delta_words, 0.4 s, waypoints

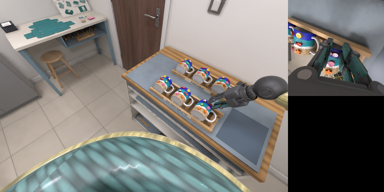R 377 525 355, -32 89 33, 63 46 -63, 26. Base. Camera 1440, 0 80 61, 100 0 0

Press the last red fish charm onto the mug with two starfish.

R right 3 up 12 near 3 tipnear 1 tipright 1 close 26 B500500500
